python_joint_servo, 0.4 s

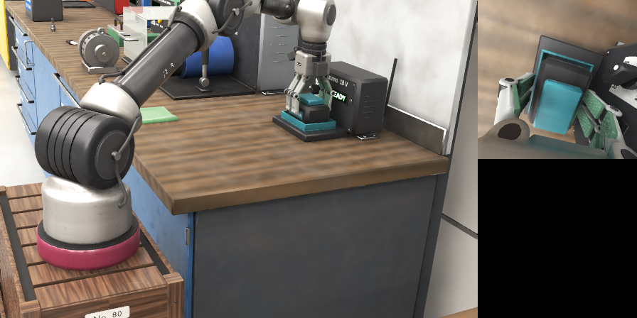R joints -33 56 45 0 78 -56, 929 279 67, 0 1 -100, 100 -1 0, 86. Camera 57 -1091 521, 41 84 -36, 90 -42 5
arm.servo_j([-0.582, 0.985, 0.785, 0.008, 1.362, -0.983])
arm.gripper.move(0.086)

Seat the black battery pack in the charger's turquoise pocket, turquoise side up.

arm.servo_j([-0.584, 0.963, 0.683, 0.008, 1.486, -0.980])
